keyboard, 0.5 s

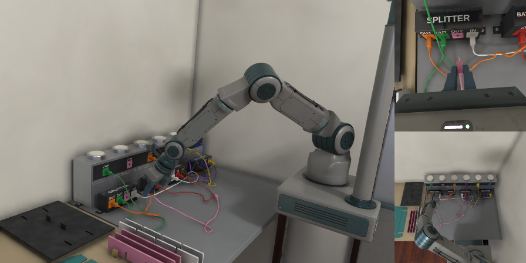R -143 494 1124, -43 87 24, 51 1 86, 12. Camera 573, 2 22 98, 100 -8 0

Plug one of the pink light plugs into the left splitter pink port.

> a15 f18 w1 e2 x12
